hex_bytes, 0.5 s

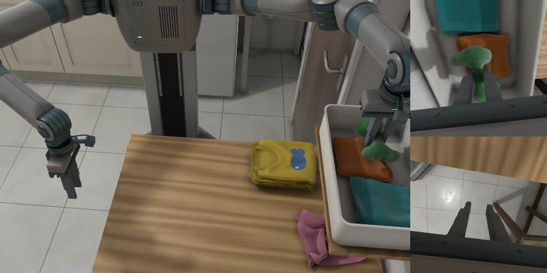R -408 1047 748, -1 99 -10, -8 -10 -99, 35. L 420 787 707, 5 99 12, -99 4 10, 20. Base. Camera 1184, -1 74 68, 100 1 0

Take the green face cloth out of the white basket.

800800800800800800B987D782D5C18B18247EEEBF800800800
